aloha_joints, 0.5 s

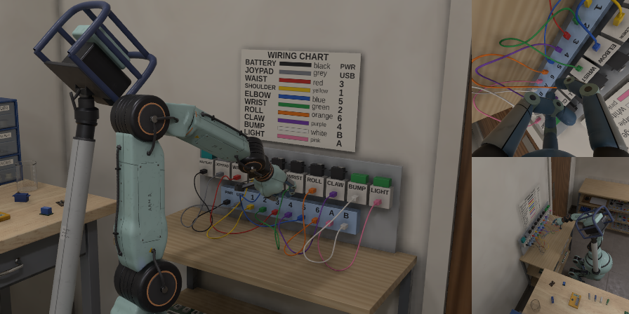R joints 17 -18 123 55 21 -61, 496 -75 177, 78 2 -63, 63 0 78, 26, tips 0 28 100, 15 9 146, -15 9 146. Torso joints 48. Base. Camera -942 -800 652, 83 51 -22, 53 -85 1
[0.305, -0.315, 2.138, 0.962, 0.358, -1.061, 0.18, 0.000, 0.028, 0.100, 0.015, 0.009, 0.146, -0.015, 0.009, 0.146, 0.048, 0.000, 0.000, 0.000]

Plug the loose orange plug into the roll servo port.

[0.242, -0.117, 2.099, 1.436, 0.224, -1.525, 0.18, 0.000, 0.029, 0.102, 0.015, 0.009, 0.146, -0.015, 0.009, 0.147, 0.048, 0.000, 0.000, 0.000]
